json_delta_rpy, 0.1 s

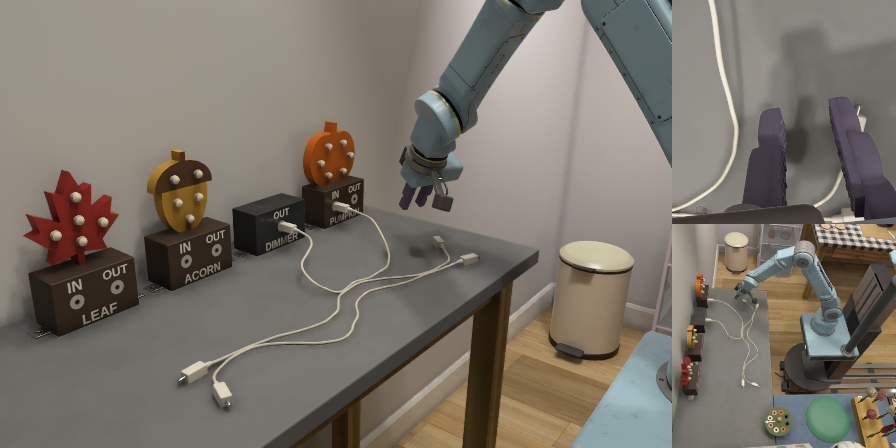R 599 -131 883, 43 -17 -89, -36 -93 1, 25. Camera 36 787 1222, 58 -74 -34, -78 -62 0

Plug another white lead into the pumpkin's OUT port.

{"arm": {"position": {"x": -15.7, "y": -0.5, "z": -10.4}, "rotation": {"roll": -0.2, "pitch": -0.4, "yaw": -4.2}}}
